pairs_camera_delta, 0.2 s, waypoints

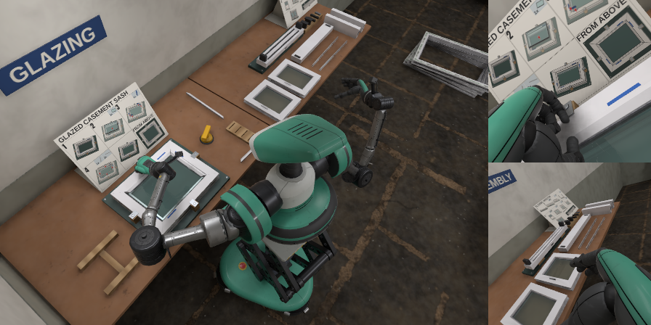R 429 -329 1385, -80 -5 60, 43 -75 51, 96, tips 15 -12 123, 21 106 124, 4 106 125, -13 107 122, -28 104 102. L -427 32 1382, -28 39 88, 76 64 -4, 11, tips 18 -29 106, 18 -65 107, 6 -44 74, -10 -40 66, -21 -40 59. Base. Camera 1263, 5 -54 -84

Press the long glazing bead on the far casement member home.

R: position x=+0 y=+0 z=+0 | L: position x=-3 y=-2 z=+4 rotation rx=+0.0 ry=-0.1 rz=-0.1 grip=+1 thumb thumb_x=+0 thumb_y=+0 thumb_z=+0 index index_x=+1 index_y=+0 index_z=+0 middle middle_x=+0 middle_y=+0 middle_z=+0 little little_x=+0 little_y=+1 little_z=+1 | base forward=+0 left=+0 turn_left=+0.0
